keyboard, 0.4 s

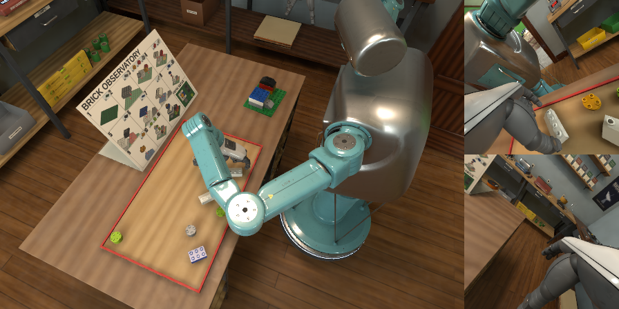R 290 684 1142, 0 100 0, -82 0 57, 96, tips 15 -12 123, 21 106 124, 4 106 125. L 13 834 501, 0 100 0, -100 0 -3, 49, tips 15 -3 124, 15 -91 125, 6 -43 75. Base. Camera 888, 1 83 55, 100 -1 0

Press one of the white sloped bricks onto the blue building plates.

L> a4 f8 e1 x1
